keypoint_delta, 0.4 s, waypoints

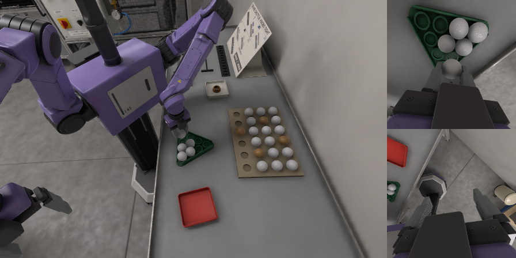R -340 399 66, 0 100 0, -67 0 -75, 94. L -101 658 481, 1 100 0, -85 1 -52, 41. Base. Camera 1623, -5 80 60, 100 7 0

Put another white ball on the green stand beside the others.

R500500500 L499513500508500504491501494 B500500500
